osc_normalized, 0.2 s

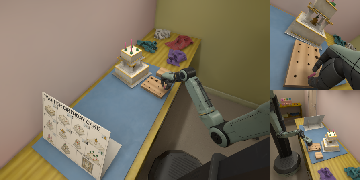R 378 424 77, 2 3 -100, 58 81 4, 8, tips 20 37 149, 21 76 150, 8 52 90, -13 49 80. Base. Camera -300 294 790, 57 32 -75, 49 -87 -1

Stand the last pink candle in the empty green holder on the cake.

[0.003, -0.002, -0.036, 0.000, 0.000, 0.000, 0.85, 0.000, 0.000, 0.000, 0.000, 0.000, 0.000, 0.000, 0.000, 0.000, 0.000, 0.000, 0.000, 0.000, 0.000, 0.000]
